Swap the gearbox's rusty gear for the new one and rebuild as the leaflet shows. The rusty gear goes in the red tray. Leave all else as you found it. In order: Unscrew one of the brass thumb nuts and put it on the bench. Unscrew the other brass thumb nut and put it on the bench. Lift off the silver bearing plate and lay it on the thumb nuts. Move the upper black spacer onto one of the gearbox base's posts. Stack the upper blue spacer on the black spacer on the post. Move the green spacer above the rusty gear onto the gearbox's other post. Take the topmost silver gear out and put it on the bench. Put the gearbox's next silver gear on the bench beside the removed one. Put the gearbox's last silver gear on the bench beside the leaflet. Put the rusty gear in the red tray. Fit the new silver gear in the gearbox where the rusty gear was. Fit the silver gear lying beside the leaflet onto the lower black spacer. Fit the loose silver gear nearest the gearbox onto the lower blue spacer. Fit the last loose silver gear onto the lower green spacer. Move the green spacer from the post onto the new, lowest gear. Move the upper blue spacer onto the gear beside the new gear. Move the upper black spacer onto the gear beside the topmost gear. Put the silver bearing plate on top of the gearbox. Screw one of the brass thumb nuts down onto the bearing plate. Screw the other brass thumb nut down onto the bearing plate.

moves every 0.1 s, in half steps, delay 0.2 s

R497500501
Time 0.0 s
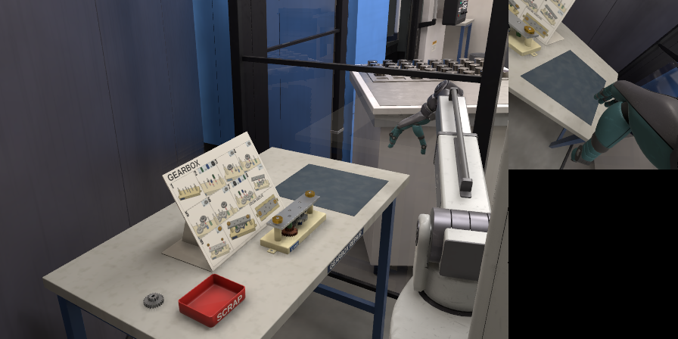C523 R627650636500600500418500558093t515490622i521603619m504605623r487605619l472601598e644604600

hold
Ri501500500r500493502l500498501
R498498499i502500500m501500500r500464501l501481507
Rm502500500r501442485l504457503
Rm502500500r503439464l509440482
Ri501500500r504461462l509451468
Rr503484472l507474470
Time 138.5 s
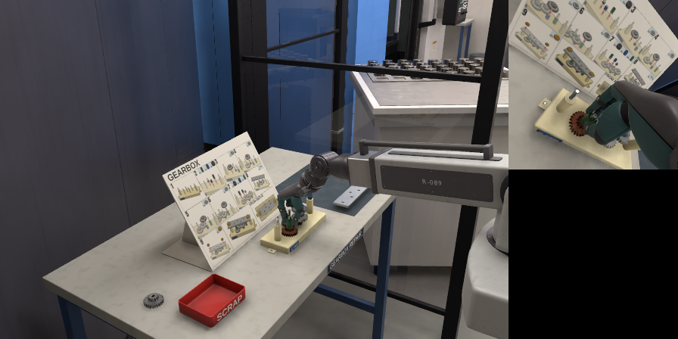C523 R521679568500600500423500564012t515534621i524561623m506560622r492531576l482531568e561624536

Rt501506498i499497499m500498500r500499496l501500497
Rr500499496
hold
Rr500500497l501500499
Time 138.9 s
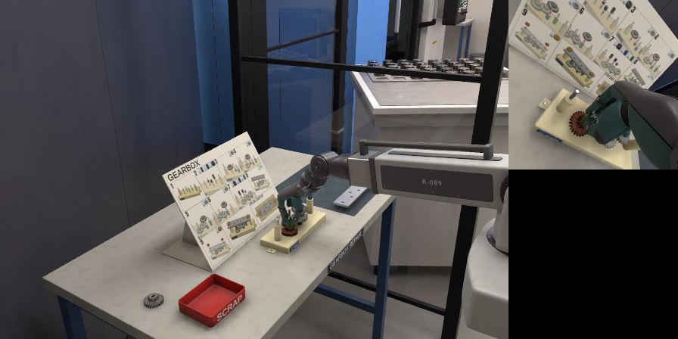C523 R521679568500600500423500564010t515534622i524560622m506559622r492529572l483531564e561624536

Rt501506498
hold
R499490502r500500498
R499472502
R499456502
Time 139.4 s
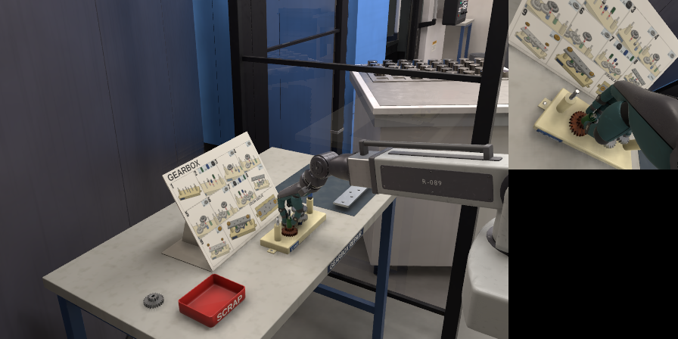C523 R521678568500600500423500564010t515535622i523560622m506558622r492529569l483531561e561624536

R499446502
R495442497
R491440492
R476450478
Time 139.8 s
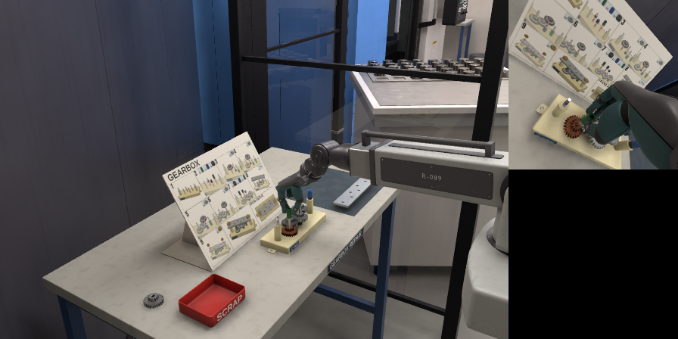C523 R520669568500600500423500564010t515535621i523561622m506558622r492529569l483531561e561617536

R456468457
R452490452
R467510469
R485518486
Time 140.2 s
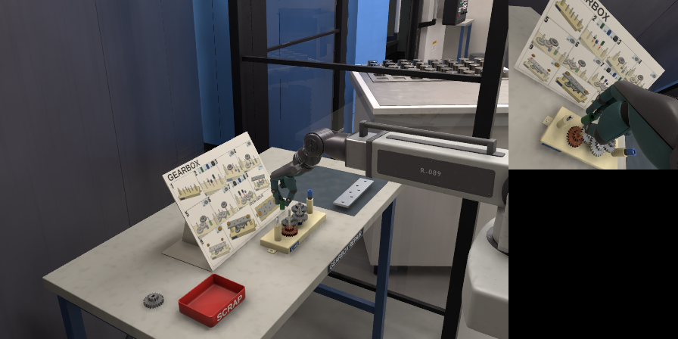C523 R514660562500600500423500564010t515535621i523561622m506558622r492529569l483531561e557609531

R493512496
hold
hold
R501500503
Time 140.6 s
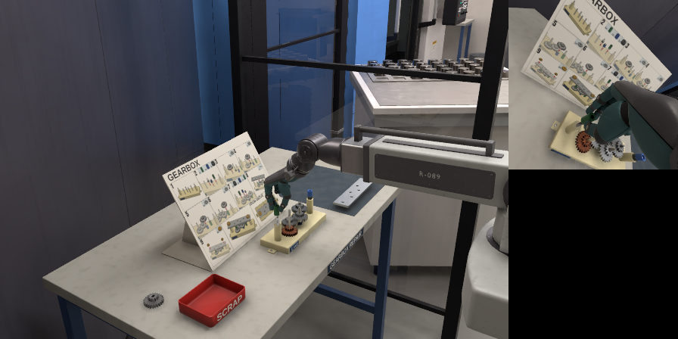C523 R511662558500600500423500564010t515535621i523561622m506558622r492529569l483531561e553610528

R501502503501500498500
R503508502505500499500
R503512502505500499500
R503512502
R501516503503500499500
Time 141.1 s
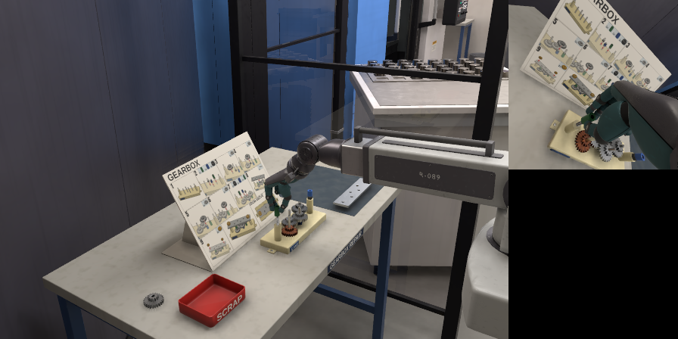C523 R511663559500600502423499564010t515535621i523561622m506558622r492529569l483531561e553611527

R501520503i500497500m500498499
R499524502
R500528500
R500524500
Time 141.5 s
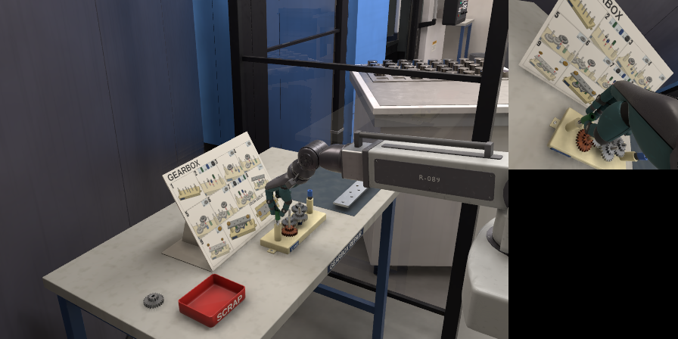C523 R512667559501600504423498564010t515535621i524561623m506559622r492529569l483531561e554614526

hold
hold
hold
Rt501503499i500499499m500499499r500500499
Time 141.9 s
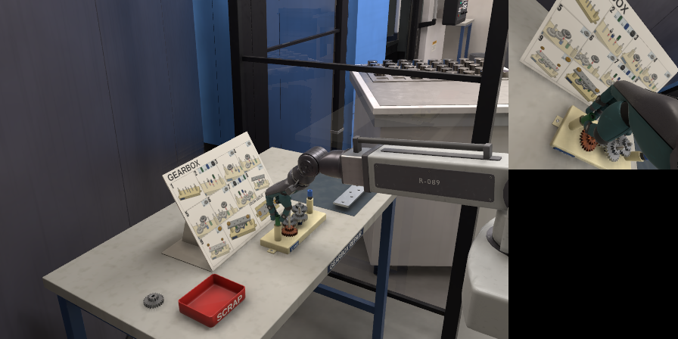C523 R512671559501600504423498564009t515535621i524561623m507559622r492529569l483531561e554617526

Rt500499500i500499500m500499500r500500501l500500501
Ri500501500m500501500r499500500l499500500
Rt500499500r500500499l500500499
Rt500499500i500501500m500502500r500500499l501500500
Rt500499500i500502500l501500500
Rt500495500i500506500m500505500r500500501l500500501
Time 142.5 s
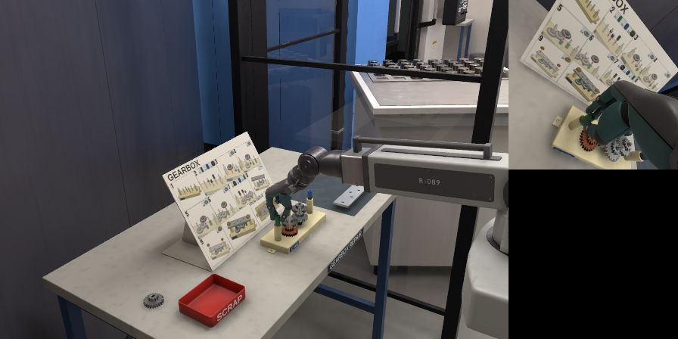C523 R512670559501600504423498564012t515534622i524562623m507560622r492529569l482531561e554617526

Rt500493500i500507500m500508500r500500503l500500502
Rr499502505
Rr499502505l500500505
Rr499502506l500502507
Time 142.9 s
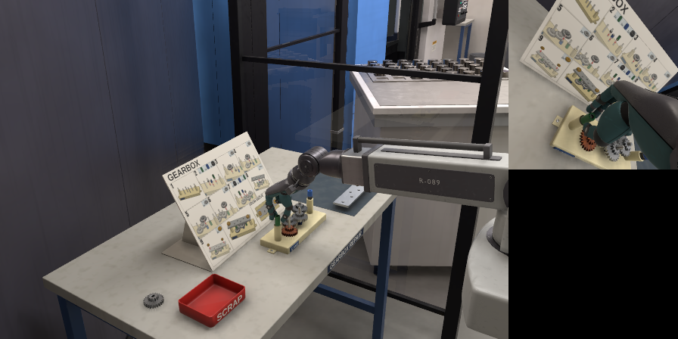C523 R512670559501600504423498564021t515530622i524567623m507565622r492529570l482531562e554617526

Rl500502507
Rl500501502
Rl500501502
R499486502l500500502
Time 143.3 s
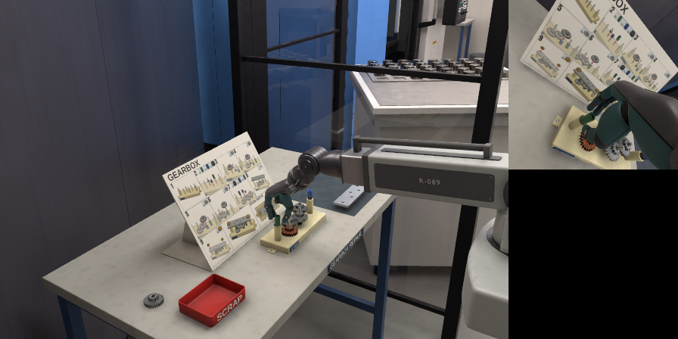C523 R512670559501600504423498564027t515527621i524569623m507569622r491531577l482532568e554617526

R499466502
R507448516500502500500
R518440536497506501500
R534452560497510501500
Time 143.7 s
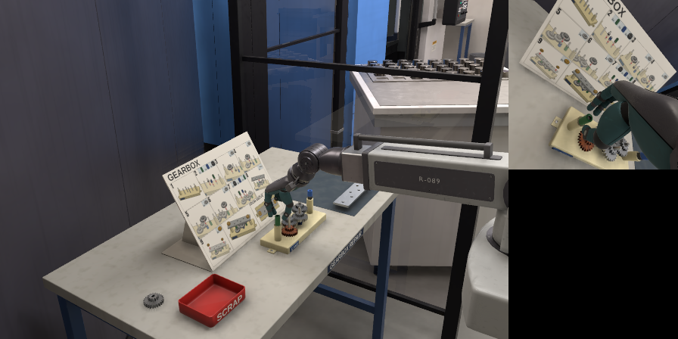C523 R512667559501600504423498564028t515526622i524569623m507569622r491532578l482532570e554615526

R547476582497514501500
R553494595497516501500
R554502597497516501500
R548516587497514501500
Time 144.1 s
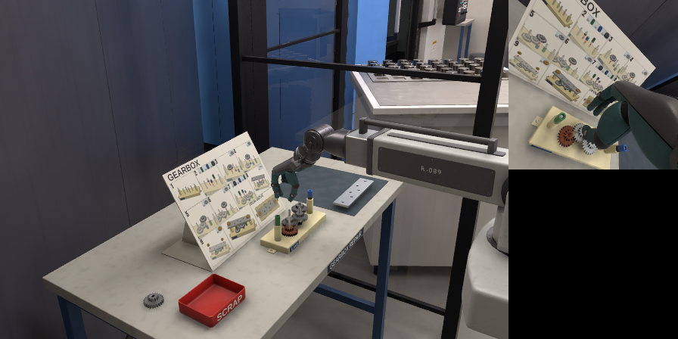C523 R518658570500600502428499569028t515526622i524569623m507569622r491532578l482532570e558607535

R538542569498512499500
R523558547500508500500
R510556522
R503540507
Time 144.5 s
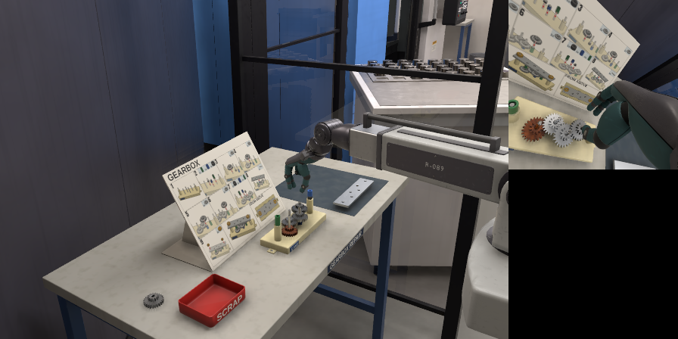C523 R528661588500600499435500576028t515526622i524569623m507569622r491532578l482532570e564610550

hold
R498504499
hold
hold
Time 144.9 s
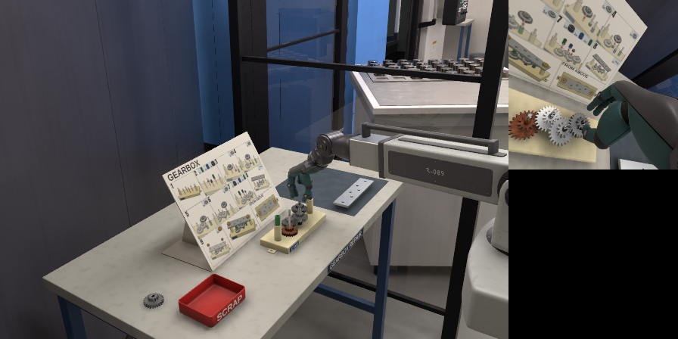C523 R530670591500600500436500577028t515526622i524569623m507569622r491532578l482532570e565617552

hold
R502514501500496500500
R502530501500494500500
R502536501500494500500
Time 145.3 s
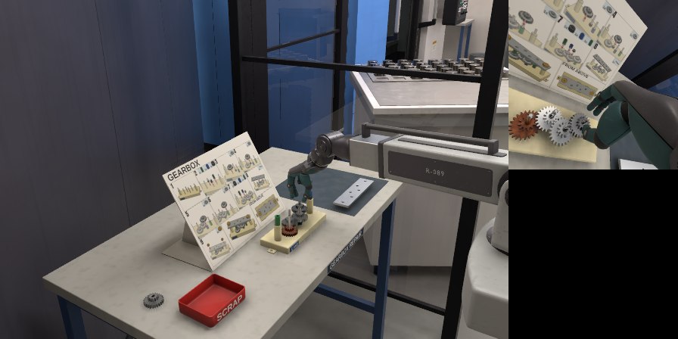C523 R530670590500600500436500577028t515526622i524569623m507569622r491532578l482532570e565617552

R499530502
R499518502
hold
hold
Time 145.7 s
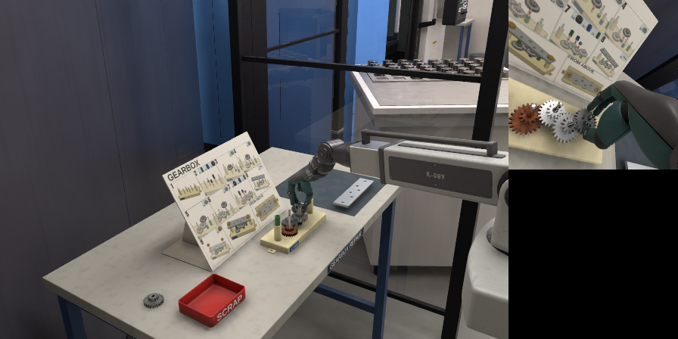C523 R530677590500600500433500575028t515526622i524569623m507569622r491532578l482532570e566622552

Ri500499500
Rt500504500i500496500m500496500
hold
Ri500496500
Rt501502500i499500500m500501500
Rt501507498i499498499m500498499r500499497l501500499
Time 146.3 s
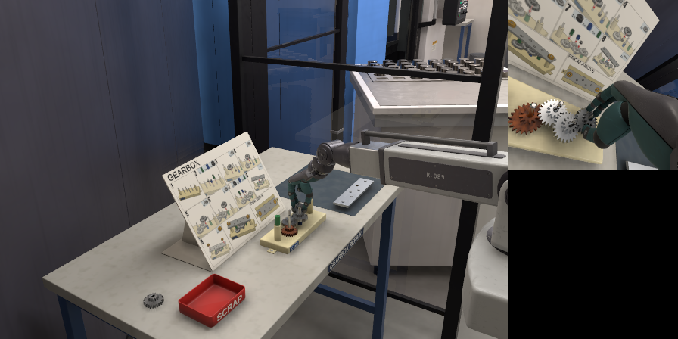C523 R530677590500600500433500575024t515527622i524566623m507566622r491532578l482532570e566623552

Rt502512496i499495499m499496498r500499496l501499496
Rt502513496m499495498l502499496
Ri499494499m500495499r500499496l502499496
Rt500512497i499494499m500495499r500499496l502500496
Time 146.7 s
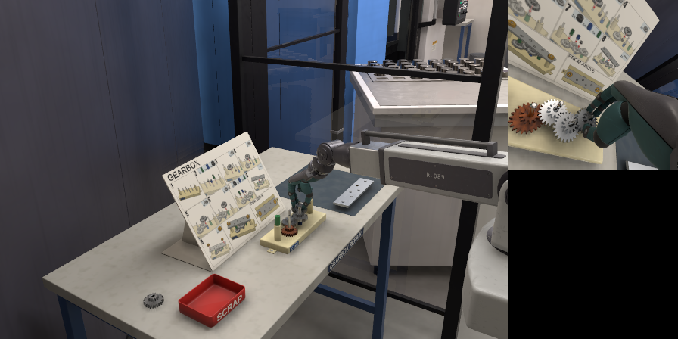C523 R530677590500600500433500575021t515529621i524565623m506565622r491531576l482531567e566623552

Rr500499496l501499496
R499502502r500499496l501499496
Rr500499496l500500497
hold
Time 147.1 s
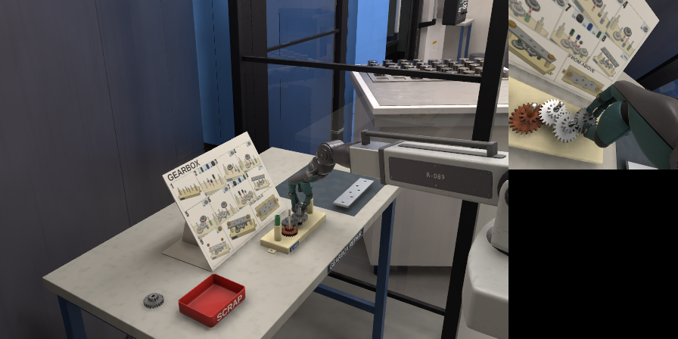C523 R530677590500600500433500575020t515530621i524565623m506564622r491530572l484530562e566623552

Rr500499496l500501498
hold
Rr500500496l500501498
hold
Rt500512496r500500496
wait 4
R499500502
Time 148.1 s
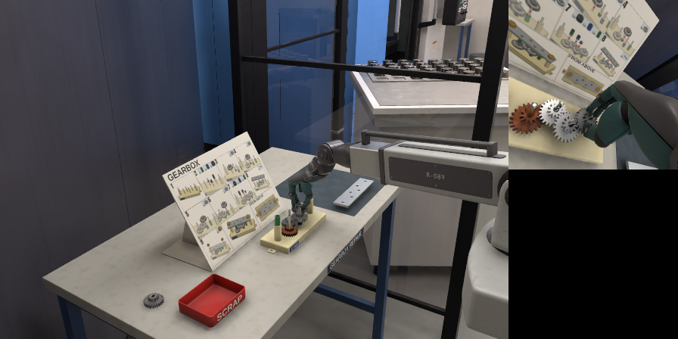C523 R530677590500600500433500575020t515530621i524565623m506564622r492528565l483531557e566623552

R499492502
R499480502t499509497i499495499m500496499r500501498
R499472502t499508498i499496499m500497499
R501470503t499509497m500496498
R501472503t500511497i499495499m500495498r500500498
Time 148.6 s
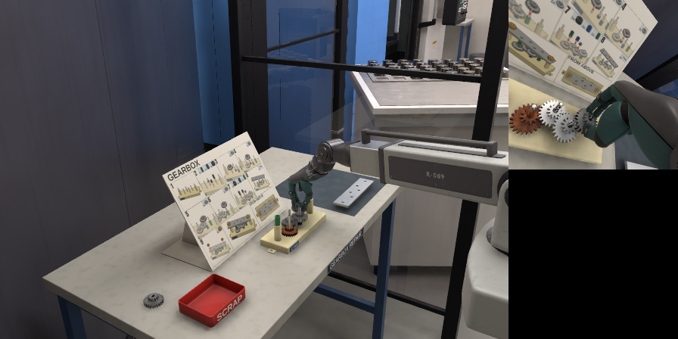C523 R530675590500600500433500575020t515530621i524564623m506564622r492529565l483531556e566621552

R499476502
R499486502t501513496i499494499m500494498
R499494502t501508498i500496499m500495499
hold
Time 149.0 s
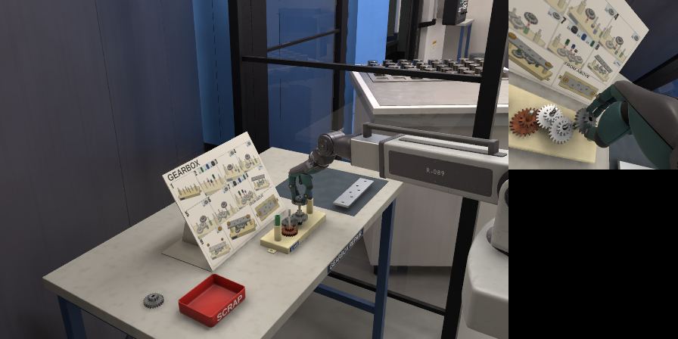C523 R530669590500600500433500575020t513530621i524564623m506565622r492529564l483531556e566616552

hold
R498476503m500495498
R500456512
R500462542
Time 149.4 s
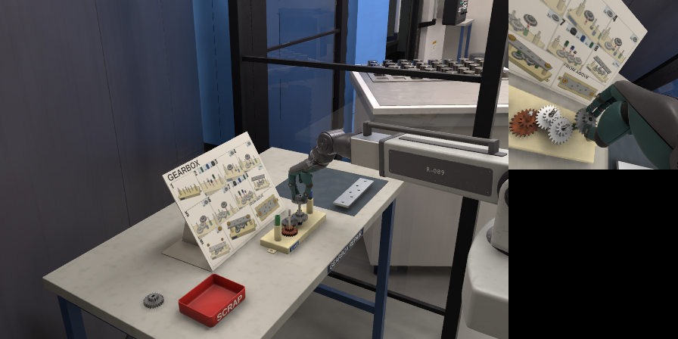C523 R530669590500600500433500575020t513530622i524564623m506565623r492529564l483531556e566616552

R502480574t501510497i499496499m500495498
R501494592t501512497i499495499m500494498
R502498594t502513496i499494499
R502502597m500493497
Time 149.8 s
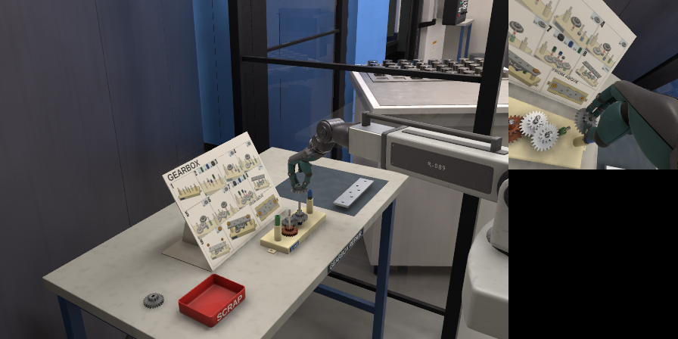C523 R530662599500600500433500575020t513530622i524564623m506564623r492529564l483531556e566610560

R502510594
R501530584
R501548573
R502568559
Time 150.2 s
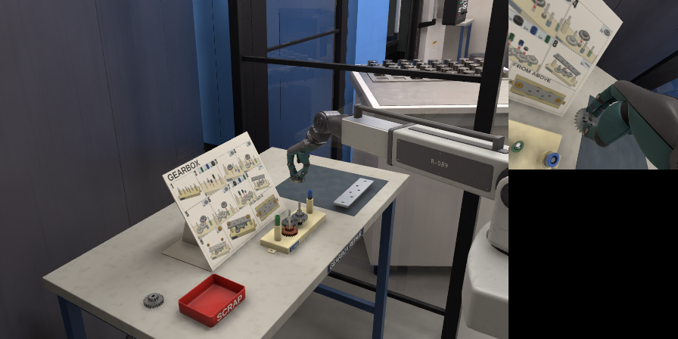C523 R531663619500600500433500575019t514530622i524564623m506564623r492529564l483531556e565611579

R502578548
R501580545
R502572548
R501546549
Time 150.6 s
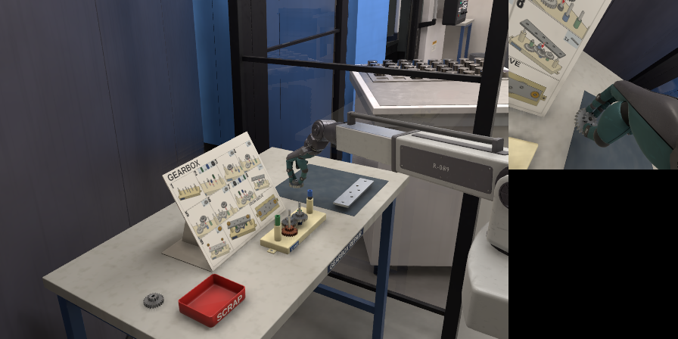C523 R531676632500600500433500574019t514530622i524564623m506564622r492529564l483531556e564622592

R500522547
R501506529
R501502510
hold
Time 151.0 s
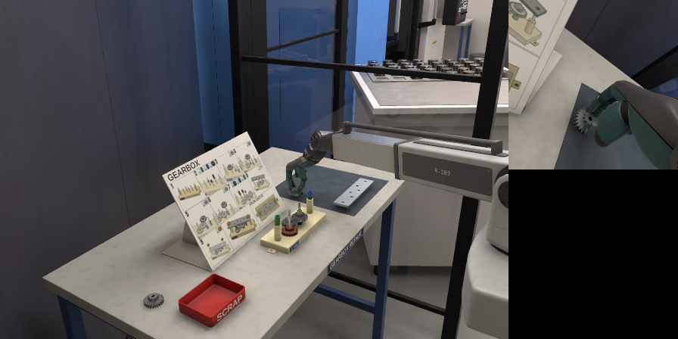C523 R531687642500600500433500575019t514530622i524564623m506564622r492529564l483531556e563632602

hold
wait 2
R498498499
R499498497
hold
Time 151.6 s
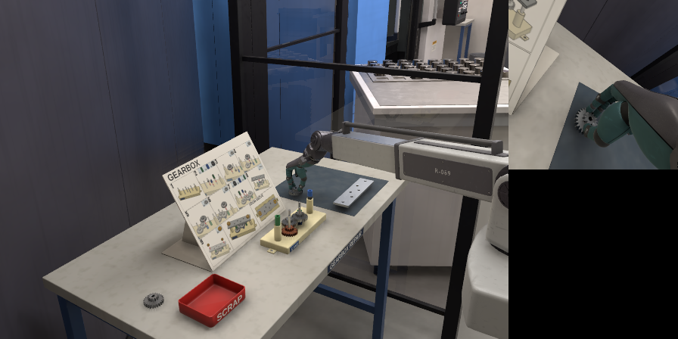C523 R532687644500600500433500575019t514530622i524564623m506564622r492529564l483531556e564632603

R500498500
hold
R500500500
R500510500
R500518500
